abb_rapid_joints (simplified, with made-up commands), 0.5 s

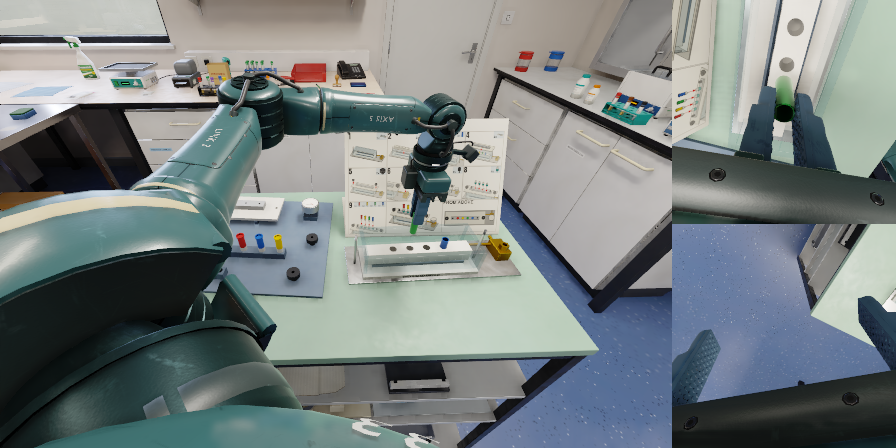R joints 151 25 -120 87 -38 97 -130, 397 -127 442, 0 0 -100, 0 100 0, 110. L joints 98 47 -102 83 -84 85 -5, 530 288 146, -1 0 -100, -64 -77 0, 15. Torso joints 477. Base. Head 47 40. Camera 87 62 514, 52 56 -64, 74 -68 0
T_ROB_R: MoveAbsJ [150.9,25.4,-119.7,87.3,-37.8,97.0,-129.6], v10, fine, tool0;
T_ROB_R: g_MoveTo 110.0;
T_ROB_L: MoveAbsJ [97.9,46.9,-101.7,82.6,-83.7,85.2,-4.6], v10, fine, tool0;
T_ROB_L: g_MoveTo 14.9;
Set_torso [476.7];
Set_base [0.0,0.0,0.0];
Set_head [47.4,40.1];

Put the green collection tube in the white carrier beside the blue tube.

T_ROB_R: MoveAbsJ [150.9,25.5,-119.7,87.3,-37.8,97.0,-129.6], v10, fine, tool0;
T_ROB_L: MoveAbsJ [95.0,39.2,-103.5,74.1,-83.2,81.1,-5.0], v150, fine, tool0;
T_ROB_L: g_MoveTo 0.0;
Set_head [47.2,40.0];
